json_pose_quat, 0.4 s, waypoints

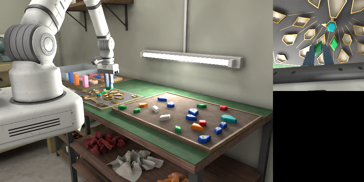R 466 332 58, 1 0 -100, -38 92 -1, 18. Base. Camera -53 -733 355, 53 81 -27, 83 -55 -3
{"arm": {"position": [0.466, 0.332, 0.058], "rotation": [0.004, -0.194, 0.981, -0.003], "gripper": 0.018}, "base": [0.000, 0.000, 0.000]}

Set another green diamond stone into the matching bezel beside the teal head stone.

{"arm": {"position": [0.460, 0.339, 0.048], "rotation": [-0.001, -0.211, 0.977, 0.001], "gripper": 0.009}}
